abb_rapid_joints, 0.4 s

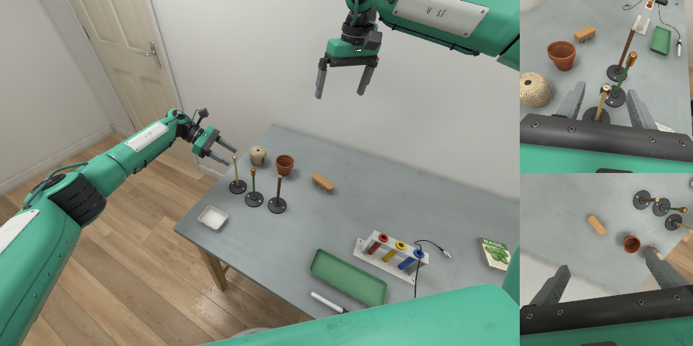R joints 117 47 -104 85 -72 97 -143, 639 -322 1211, 0 0 -100, 0 100 0, 110. L joints 72 13 -75 45 -49 82 -92, 703 -8 971, -36 -79 -50, -91 41 1, 60. Torso joints 682. Camera 136 -15 1473, 68 -12 -73, -17 -98 0
T_ROB_R: MoveAbsJ [116.9,46.7,-103.9,85.1,-72.5,97.4,-142.6], vmax, fine, tool0;
T_ROB_R: g_MoveTo 110.0;
T_ROB_L: MoveAbsJ [71.6,13.3,-75.5,44.6,-49.3,82.4,-92.2], vmax, fine, tool0;
T_ROB_L: g_MoveTo 59.6;
Set_torso [682.4];

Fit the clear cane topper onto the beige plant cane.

T_ROB_L: MoveAbsJ [74.9,19.4,-74.0,53.5,-48.5,83.6,-85.9], vmax, fine, tool0;
